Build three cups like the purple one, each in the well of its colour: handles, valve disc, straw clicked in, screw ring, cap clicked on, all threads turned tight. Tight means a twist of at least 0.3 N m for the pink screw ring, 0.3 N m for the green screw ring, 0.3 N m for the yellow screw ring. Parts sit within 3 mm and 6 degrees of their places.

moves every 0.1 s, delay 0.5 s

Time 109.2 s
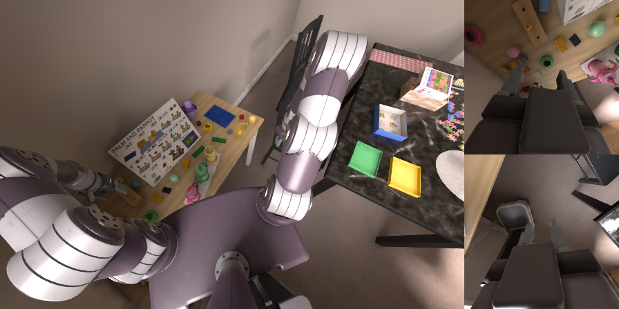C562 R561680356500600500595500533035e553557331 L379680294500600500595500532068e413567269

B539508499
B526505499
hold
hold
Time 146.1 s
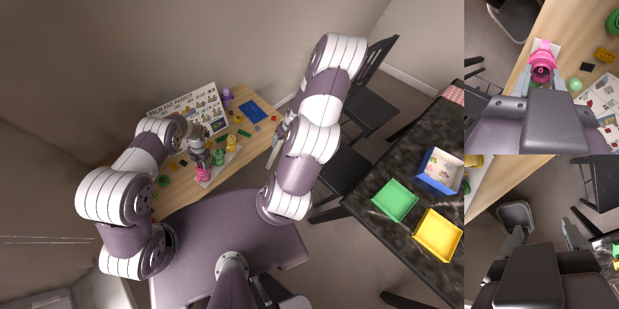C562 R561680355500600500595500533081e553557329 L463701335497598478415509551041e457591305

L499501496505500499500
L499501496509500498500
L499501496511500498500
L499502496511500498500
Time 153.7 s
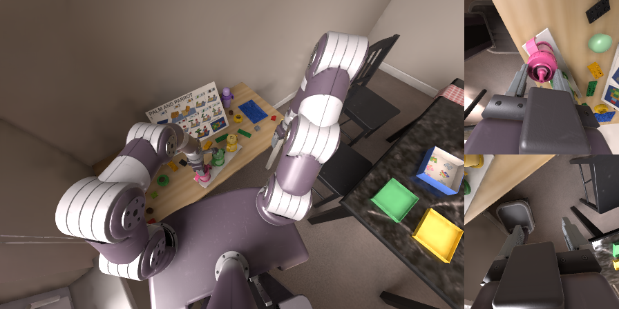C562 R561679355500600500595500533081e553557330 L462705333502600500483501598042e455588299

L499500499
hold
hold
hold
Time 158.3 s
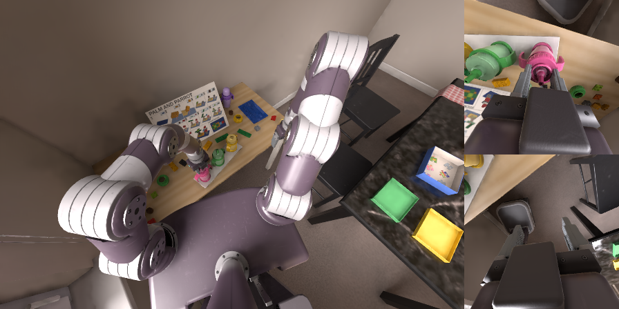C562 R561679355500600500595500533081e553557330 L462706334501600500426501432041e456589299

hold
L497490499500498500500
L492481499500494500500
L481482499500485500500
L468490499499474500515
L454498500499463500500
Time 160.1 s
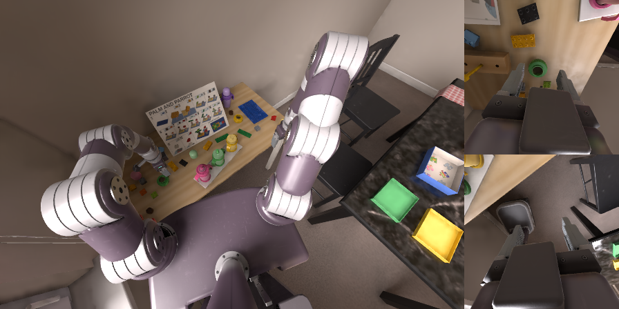C562 R561679355500600500595500533081e553557329 L404710334502600500574498433068e420595299

L453512500500461501500
L464509500500470501500
L475506500500479502500
L487502500500489502500
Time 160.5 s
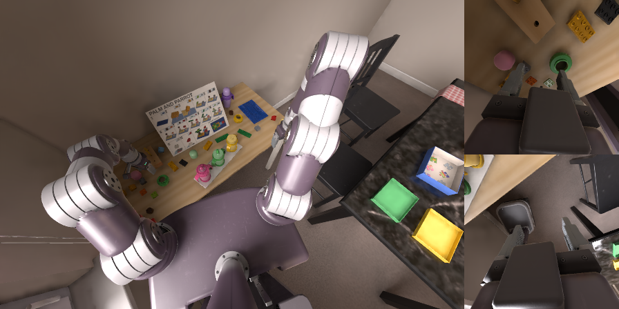C562 R561679355500600500595500533081e554557329 L381716335501600500600499491068e406608298

hold
hold
hold
hold
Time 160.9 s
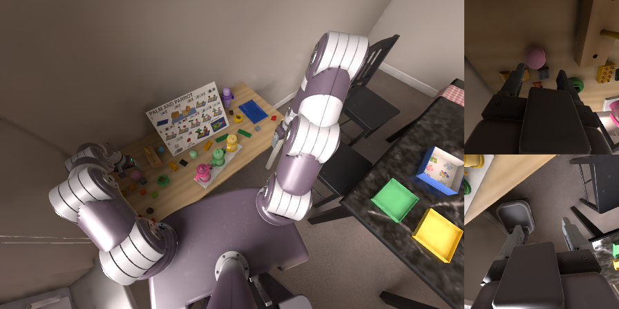C562 R561679355500600500595500533081e554557329 L362721335501600500589499545068e398618296

L501509500
L502518500
L502524499
L501525499
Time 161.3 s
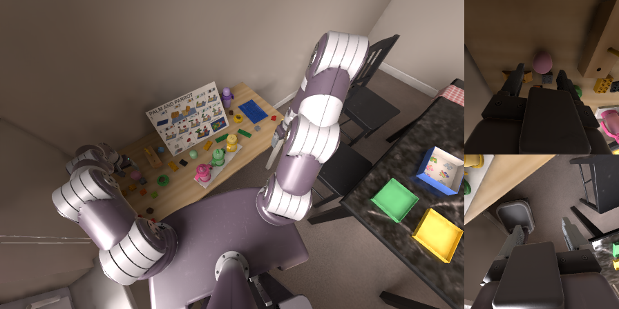C562 R561679355500600500595500533081e554557329 L361721335500600500588500547068e397619296

L500524499
L500519499501500500500
L501510499
L501503499
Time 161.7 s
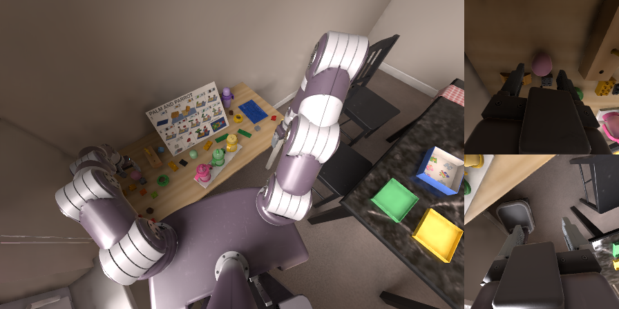C562 R561679355500600500595500533081e554557329 L361728335500600500588500547068e397625297

hold
L500499499500500500460
L500499499500500500460
L500499499500500500460
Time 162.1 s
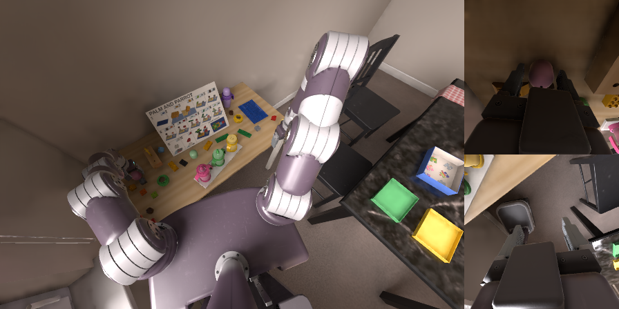C562 R561679355500600500595500533081e554557329 L362736335500600500588500547068e398634296

L501499499500500500490
L501499499500500500490
L500499499500500500490
L500499499
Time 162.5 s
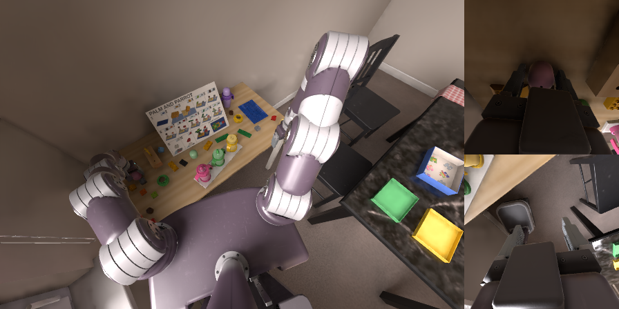C562 R561679355500600500595500533081e554557329 L361736335500600500588500547048e398634296

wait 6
L501499499
hold
hold
L500485499
L501472499
L506466500
L515467500
Re500500500 L532469501e517462503
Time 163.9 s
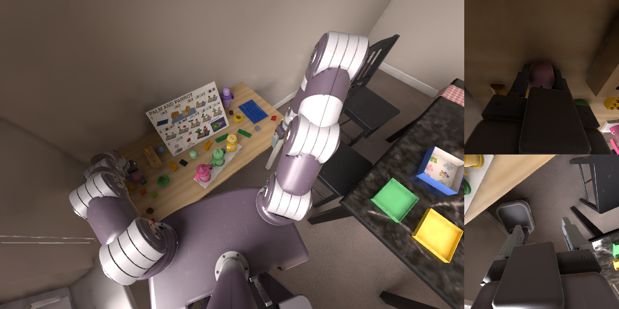C562 R561679355500600500595500533081e554557329 L362736335500600500588500547048e398634296

L548472502
L558476502
L562478502
L562478502
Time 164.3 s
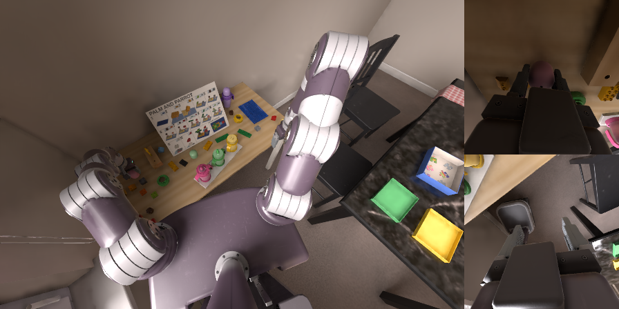C562 R561679355500600500595500533081e554557329 L363726335500600500588500547048e399619297

L561478502
L561478503
L562479503
L562479502
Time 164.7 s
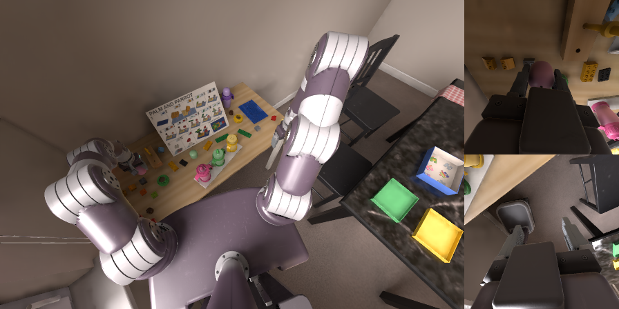C562 R561679355500600500595500533081e553557329 L387714336499600500588500547048e411603299

L562478502
L562478503e537483496
L561479503e536486494
L559481502
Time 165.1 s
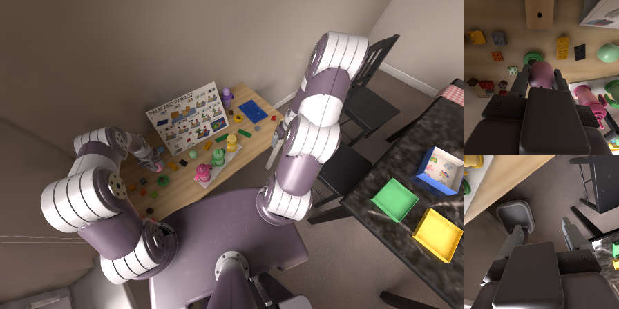C562 R561679355500600500595500533081e553557330 L413705338499600500588500547048e427591300

L554483502500500499500
L542493501
L528501501
L514504500
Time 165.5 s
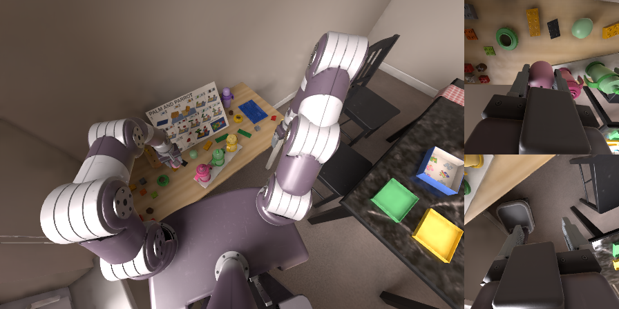C562 R561679355500600500595500533081e553557329 L439696339500600500588500547048e442583298

hold
L500499499500500500500
hold
hold
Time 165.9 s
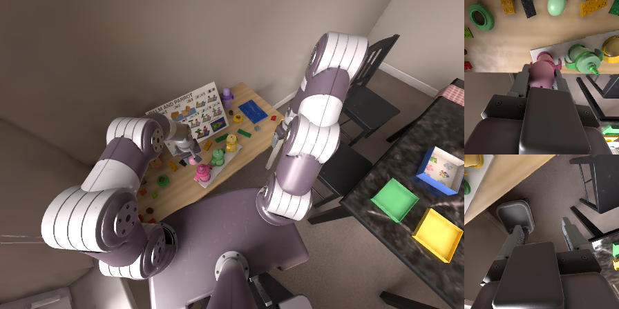C562 R561680355500600500595500533081e553557330 L456693340500600500588500547048e452581297

L505500489501500500500
L509502481503500499500
L508508481508500498500
L506513485513500497500
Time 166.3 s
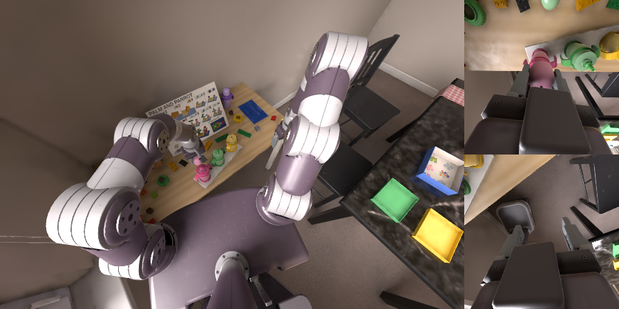C562 R561679355500600500595500533081e553557330 L458693340500600500588500547048e453581297

L502516489515500497500
L500515492513500497500
L499509496508500498500
hold
